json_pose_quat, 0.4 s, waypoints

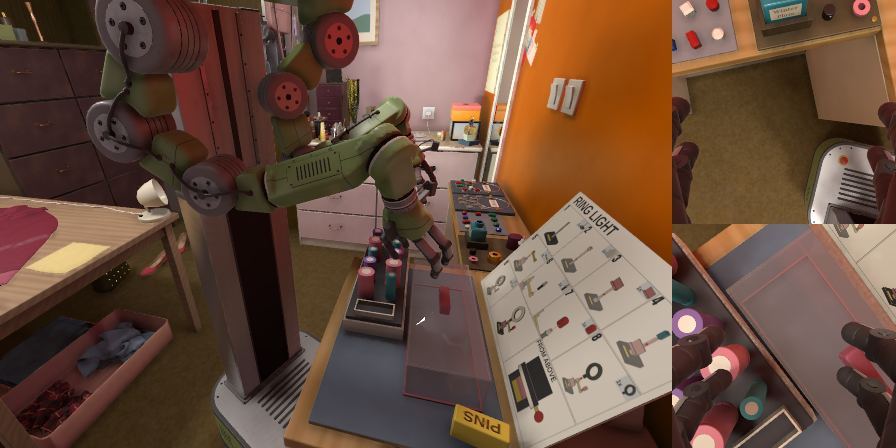R 416 76 144, 12 39 -91, 98 -18 5, 81, tips 18 -49 147, 18 48 146, -18 49 147, -18 -49 146. L 265 411 151, 40 12 -91, 21 -98 -4, 126, tips 18 74 147, 18 -74 147, -18 -74 147, -18 74 147. Base. Camera 640 -443 495, -58 68 -45, 77 64 -3
{"right": {"position": [0.416, 0.076, 0.144], "rotation": [0.115, -0.749, -0.629, -0.176], "gripper": 0.081, "thumb": [0.018, -0.049, 0.147], "index": [0.018, 0.048, 0.146], "middle": [-0.018, 0.049, 0.147], "ring": [-0.018, -0.049, 0.146]}, "left": {"position": [0.265, 0.411, 0.151], "rotation": [0.041, -0.971, -0.101, -0.212], "gripper": 0.126, "thumb": [0.018, 0.074, 0.147], "index": [0.018, -0.074, 0.147], "middle": [-0.018, -0.074, 0.147], "ring": [-0.018, 0.074, 0.147]}, "base": [0.000, 0.000, 0.000]}

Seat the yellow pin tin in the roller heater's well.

{"right": {"position": [0.515, -0.026, 0.131], "rotation": [0.052, -0.699, -0.706, -0.101], "gripper": 0.082, "index": [0.018, 0.049, 0.146]}, "left": {"rotation": [0.042, -0.971, -0.101, -0.213]}}
